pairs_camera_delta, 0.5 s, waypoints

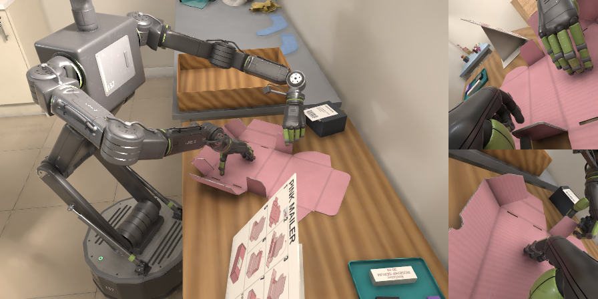R 34 51 1286, 6 77 63, 70 -48 53, 96, tips 16 -10 122, 21 106 124, 4 106 126, -12 107 122, -28 103 103. L 228 -20 1316, 6 88 47, 22 -47 86, 9, tips 18 -29 106, 18 -62 108, 6 -43 74, -10 -40 66, -21 -39 59. Base. Camera 1639, -3 -78 -62

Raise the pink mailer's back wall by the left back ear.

R: position x=-3 y=+13 z=+8 rotation rx=-0.9 ry=-0.7 rz=+1.6 thumb thumb_x=+3 thumb_y=+1 thumb_z=+1 index index_x=+0 index_y=+1 index_z=+0 middle middle_x=-1 middle_y=+4 middle_z=+0 ring ring_x=+0 ring_y=+0 ring_z=+0 little little_x=+0 little_y=+2 little_z=+0 | L: position x=+0 y=+1 z=-2 rotation rx=+0.1 ry=+0.0 rz=+0.0 grip=-6 thumb thumb_x=+0 thumb_y=-1 thumb_z=+0 index index_x=+1 index_y=+9 index_z=+0 middle middle_x=+0 middle_y=+0 middle_z=+1 ring ring_x=+0 ring_y=+0 ring_z=+0 little little_x=+0 little_y=+0 little_z=+0 | base forward=+0 left=+0 turn_left=+0.0
